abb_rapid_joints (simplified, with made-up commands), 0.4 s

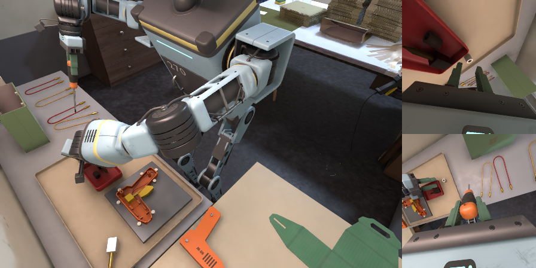R joints 125 78 -81 138 -90 88 -110, 391 -304 269, 34 7 -94, -13 -98 -12, 32. L joints 115 8 -119 77 -54 26 85, 531 -104 66, 4 -64 -77, 62 -59 52, 32. Torso joints 424. Base. Camera 606 555 712, -50 -49 -71, -70 71 1
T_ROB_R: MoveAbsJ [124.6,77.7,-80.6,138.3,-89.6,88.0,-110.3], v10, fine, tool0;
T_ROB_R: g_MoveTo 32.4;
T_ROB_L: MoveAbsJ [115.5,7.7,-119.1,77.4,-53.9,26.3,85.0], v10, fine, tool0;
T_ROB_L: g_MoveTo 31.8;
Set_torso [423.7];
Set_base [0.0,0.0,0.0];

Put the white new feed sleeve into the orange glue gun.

T_ROB_R: g_MoveTo 0.8;
T_ROB_L: MoveAbsJ [119.3,1.0,-126.4,73.7,-41.3,23.5,117.6], v80, fine, tool0;
Set_base [-0.1,-0.1,0.0];
